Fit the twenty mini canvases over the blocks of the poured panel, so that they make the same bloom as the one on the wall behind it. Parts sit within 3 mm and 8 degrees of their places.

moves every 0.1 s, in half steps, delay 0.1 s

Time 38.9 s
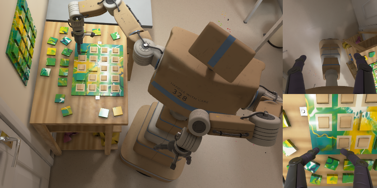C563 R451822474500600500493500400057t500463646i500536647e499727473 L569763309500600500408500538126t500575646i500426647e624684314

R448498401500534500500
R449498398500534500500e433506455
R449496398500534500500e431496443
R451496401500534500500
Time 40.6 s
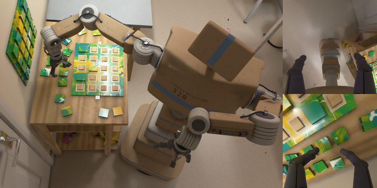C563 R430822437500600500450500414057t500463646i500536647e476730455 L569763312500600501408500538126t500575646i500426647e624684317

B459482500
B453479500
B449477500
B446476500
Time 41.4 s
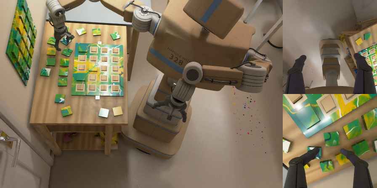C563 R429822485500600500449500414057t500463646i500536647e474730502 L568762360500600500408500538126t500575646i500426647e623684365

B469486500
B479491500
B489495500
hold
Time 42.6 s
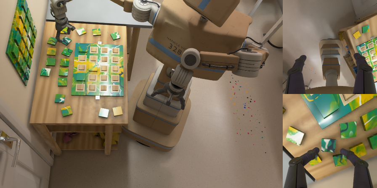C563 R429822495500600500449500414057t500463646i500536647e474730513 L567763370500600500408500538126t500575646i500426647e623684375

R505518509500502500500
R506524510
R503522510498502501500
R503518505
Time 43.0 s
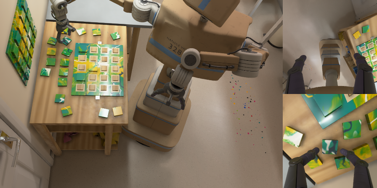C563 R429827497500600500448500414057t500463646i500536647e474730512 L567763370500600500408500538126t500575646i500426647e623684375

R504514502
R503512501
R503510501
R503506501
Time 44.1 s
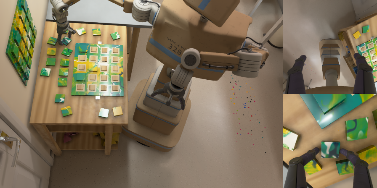C563 R429832497500600499448499415057t500463646i500536647e473731511 L567763370500600500408500538126t500575646i500426647e623684375

hold
hold
Rt500512500i500488500
hold
Rt500505500i500496500
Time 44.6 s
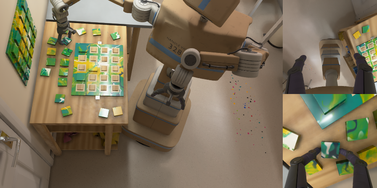C563 R429832497500600499448499415046t500469647i500532647e473731511 L567763370500600500408500538126t500575646i500426647e623684375

Rt500503498i500493498
Rt500507497i500486496
Rt500511497i500482495
Ri500484496
Rt500513497i500483496
hold
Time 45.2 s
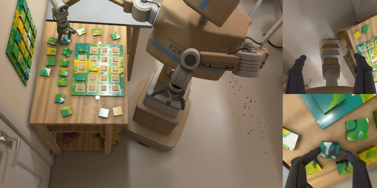C563 R429832497500600499448499415045t500469646i500530646e473731511 L567763370500600500408500538126t500575646i500426647e623684375

Rt500512497
hold
R504486502
R504470502
R510460494500498500500
R522458483500496500500
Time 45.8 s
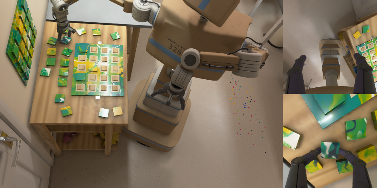C563 R429829497500600499448499415045t500469646i500530646e474730513 L567763370500600500408500538126t500575646i500426647e623684375

R539462464500492500500
R560474443500488500500
R580484425500484500500
R587492419500482500500
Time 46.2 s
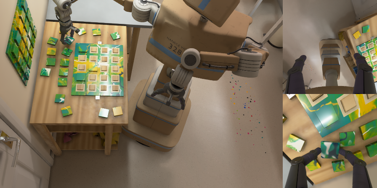C563 R439822488499600500454500411045t500469646i500530646e478729518 L567763370500600500408500538126t500575646i500426647e623684375

R590496415499482498500
R591498414499482498500
R591498414499480498500
R591498414499480498500
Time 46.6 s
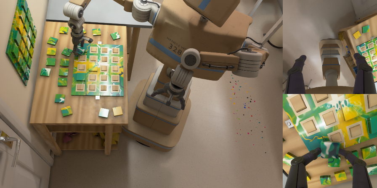C563 R455822472499600500465500406045t500469646i500530646e476729515 L567763370500600500408500538126t500575646i500426647e623684375

R593498413499482498500
R591498414499482498500
R591498414501480497500
R591496414501480497500
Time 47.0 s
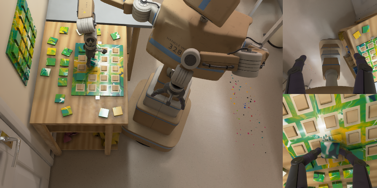C563 R474822453499600500479500402045t500469646i500530646e467729500 L567763370500600500408500538126t500575646i500426647e623684376

R591496417499482498500e474500361
R591496417499482498500e491498349
R588496416499482498500e507500349
R585498422499482498500e524504360
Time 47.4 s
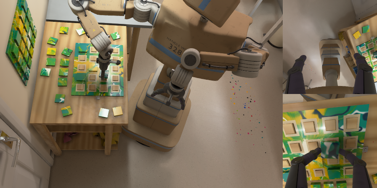C563 R493822434499600500493500400045t500469646i500530646e461730468 L567763370500600500408500538126t500575646i500426647e623683376

R574500435499486498500
R551504455499490498500
R528508477
R511510491498498501500
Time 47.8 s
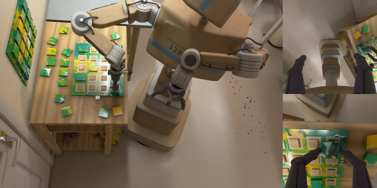C563 R508823420500600500504500400045t500469646i500530646e467732442 L568763370500600500408500538126t500575646i500426647e623683376

R503506501
hold
R503498501
hold
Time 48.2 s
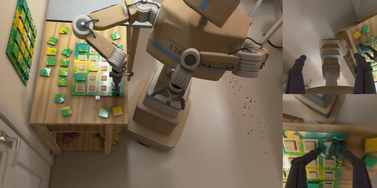C563 R509825420500600500504500400045t500469646i500530646e468733442 L567763370500600500408500538126t500575646i500426647e623683376

hold
R500506500
R498516501
R500518500
R503514501
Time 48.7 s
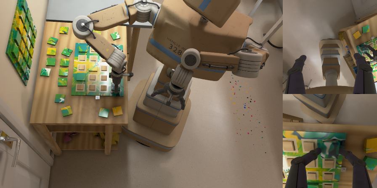C563 R508828419500600500504500400045t500469646i500530646e468735442 L567763370500600500408500538126t500575646i500426647e623684376

R503508501
R503504501
hold
hold
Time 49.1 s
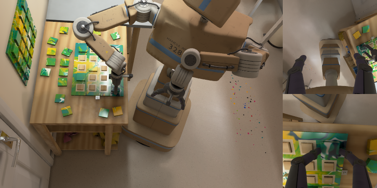C563 R508830419500600500504500400045t500469646i500530646e468736442 L567763370500600500408500538126t500575646i500426647e623683376

hold
Rt500506499i500491498
Rt500501500i500499500
Rt500498500i500502500
Rt500496500i500504500
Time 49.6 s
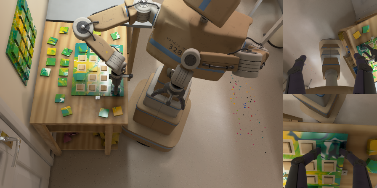C563 R508830419500600500504500400048t500468646i500532647e468736442 L567763370500600500408500538126t500575646i500426647e623683376

Rt500496500i500504500
Rt500497500
hold
Rt500499500
R503490501
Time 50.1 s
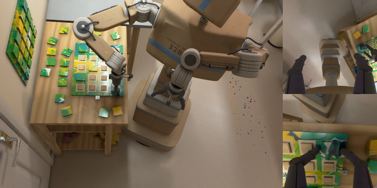C563 R508830419500600500504500400055t500464646i500536647e468736442 L567763370500600500408500538126t500575646i500426647e623683376

R503476501
R500464496
R496462481502502499500e499466494
R487470457502508499500e505462484
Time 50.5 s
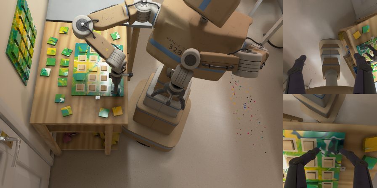C563 R508824417500600500504500400056t500463646i500536647e468731441 L567763370500600500408500538126t500575646i500426647e623684376

R477484430500512500500e512468473
R470494411500514500500
R465496398500514500500
R466496400498514501500
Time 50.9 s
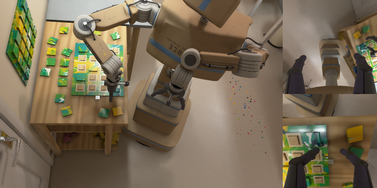C563 R501822399501600501494501400056t500463646i500536647e471727434 L567763370500600500408500538126t500575646i500426647e623684376

R468496403498514501500
R476502421498512501500
R484510447498508501500
R491514473
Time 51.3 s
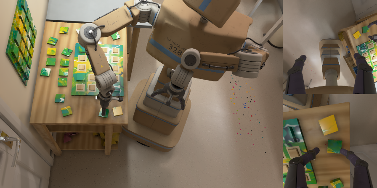C563 R496823383501600501486501401056t500463646i500536647e476728427 L567763370500600500408500538126t500575646i500426647e623684376

R498516492499502503500
R500512500
R503506501
hold
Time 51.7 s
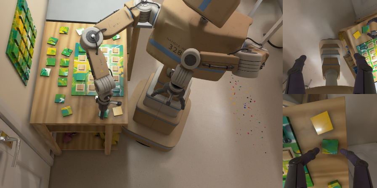C563 R495826380500600501485501401056t500463646i500536647e479730424 L567763370500600500408500538126t500575646i500426647e623684376

hold
hold
R502506503
R502518503
R503520501
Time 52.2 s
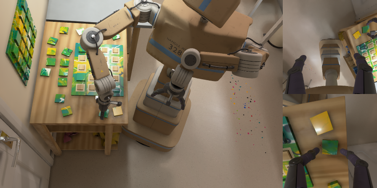C563 R495828381500600500485500401056t500463646i500536647e479732424 L567763370500600500408500538126t500575646i500426647e623684376

R503516501
R501512502
R503506501
hold
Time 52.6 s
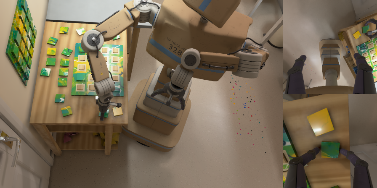C563 R495832380500600500485500401056t500463646i500536647e479734423 L567763370500600500408500538126t500575646i500426647e623684376

hold
hold
Rt500512500i500488500
hold
Rt500504500i500496500
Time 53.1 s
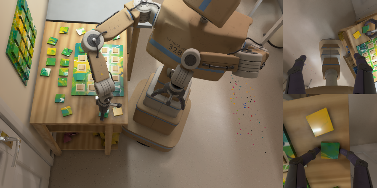C563 R495832380500600500485500401046t500469646i500532647e480734423 L567763370500600500408500538126t500575646i500426647e623684376

Rt500502498i500494498
Rt500507497i500487496
Rt500510497i500483495
Ri500485496
Rt500512497i500484496
hold
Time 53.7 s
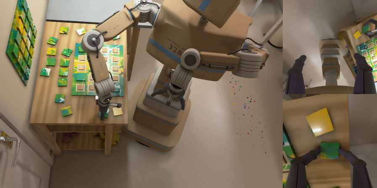C563 R495832380500600500485500401045t500469646i500530646e480734423 L567763370500600500408500538126t500575646i500426647e623684376

hold
R502480503e500482500
R501464506500498500500
R499456519500490500500
R494458538500478500500 L504498502
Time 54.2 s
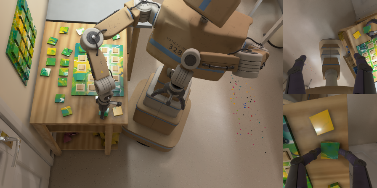C563 R494827382500600500488500401045t500469646i500530646e478729425 L568763370500600500408500538126t500575646i500426647e623683376

R483468572500460500500
R477480602500442500500
R475490618500432500500
R472496626500428500500
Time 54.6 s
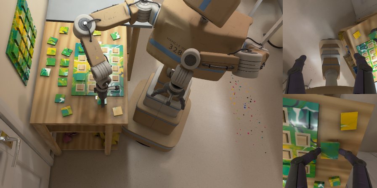C563 R490822398500600499520499402045t500469646i500530646e470726436 L567763370500600500408500538126t500575646i500426647e623683376

R472498626503428501500
R472498629503426501500
R472498626503426501500
R472498629501426502500
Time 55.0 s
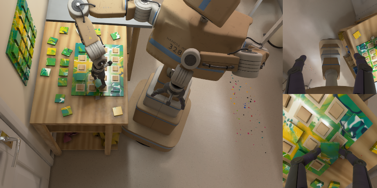C563 R483822428500600499573499431045t500469646i500530646e461726469 L567763370500600500408500538126t500575646i500426647e623683376

R472498629500426500500
R474498625502426499500
R475498622503428501500
R475498611501436502500e555502614
